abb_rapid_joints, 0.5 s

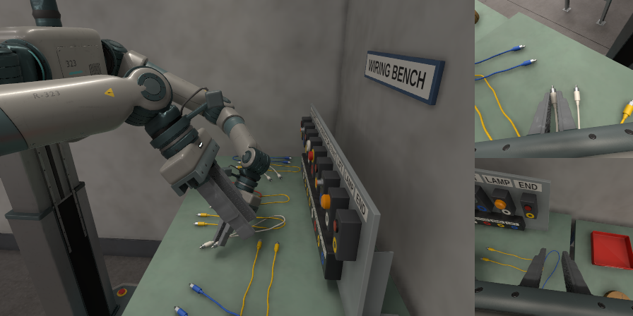R joints 84 72 -86 124 59 -69 57, 622 -391 320, 57 1 -82, 1 -100 0, 34. L joints 62 11 -90 74 100 -66 -78, 510 -108 52, -39 -44 -81, -74 67 0, 13. Torso joints 859. Base. Camera 667 -794 607, -13 91 -38, 99 12 -3
T_ROB_R: MoveAbsJ [83.7,71.5,-85.8,123.5,58.7,-68.6,56.7], vmax, fine, tool0;
T_ROB_R: g_MoveTo 34.3;
T_ROB_L: MoveAbsJ [61.7,11.2,-90.2,73.9,100.4,-65.6,-78.3], vmax, fine, tool0;
T_ROB_L: g_MoveTo 12.5;
Set_torso [859.1];
Set_base [0.0,0.0,0.0];

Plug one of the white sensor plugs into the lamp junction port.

T_ROB_R: MoveAbsJ [83.6,71.6,-85.8,123.5,58.6,-68.5,56.7], vmax, fine, tool0;
T_ROB_L: MoveAbsJ [64.8,19.7,-90.8,89.7,91.9,-53.6,-47.2], vmax, fine, tool0;
T_ROB_L: g_MoveTo 0.3;
